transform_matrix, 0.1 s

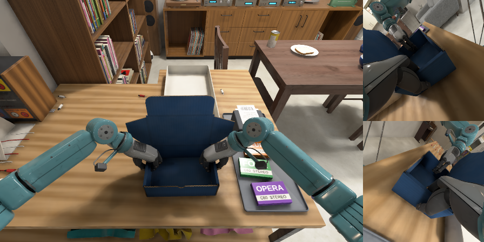R 455 -107 33, 0 1 -100, 3 100 1, 6, tips 15 35 124, 21 56 126, 5 57 125. L 453 112 34, 0 0 -100, -9 100 0, 3, tips 15 -38 124, 17 -56 125, 5 -57 124. Base. Head 0 46. Camera 136 0 598, 70 0 -72, 0 -100 0
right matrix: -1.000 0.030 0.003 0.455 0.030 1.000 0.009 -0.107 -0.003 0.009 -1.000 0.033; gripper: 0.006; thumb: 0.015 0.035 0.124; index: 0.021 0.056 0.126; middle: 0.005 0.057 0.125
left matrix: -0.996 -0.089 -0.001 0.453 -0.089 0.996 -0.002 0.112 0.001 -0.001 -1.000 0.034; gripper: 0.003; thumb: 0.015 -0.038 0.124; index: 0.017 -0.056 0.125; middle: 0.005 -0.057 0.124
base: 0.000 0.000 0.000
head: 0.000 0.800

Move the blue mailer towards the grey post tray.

right matrix: -1.000 0.027 0.000 0.455 0.027 1.000 0.008 -0.107 0.000 0.008 -1.000 0.034; gripper: 0.008; thumb: 0.015 0.034 0.124; index: 0.021 0.058 0.126; middle: 0.005 0.059 0.125
left matrix: -0.996 -0.094 -0.005 0.453 -0.094 0.996 0.004 0.114 0.004 0.005 -1.000 0.027; gripper: 0.000; thumb: 0.020 -0.067 0.111; index: 0.020 -0.038 0.117; middle: 0.005 -0.045 0.118
head: 0.001 0.801
